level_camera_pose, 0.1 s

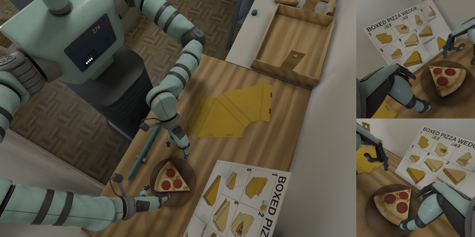R -118 659 -5, 13 91 39, 95 -1 -30, 44, tips 13 1 104, 13 77 105, 5 37 63. L -52 641 128, -21 93 -29, -80 0 59, 43, tips 13 -1 105, 12 -77 105, 5 -37 63. Base. Camera 1548, -7 93 36, 100 8 0
R470665249513591539595499470044t500500500i500500500m500500500 L487660282479593471420500559043t500500500i500500500m500500500 B500500500

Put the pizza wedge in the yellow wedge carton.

L483664274477592467420501559044
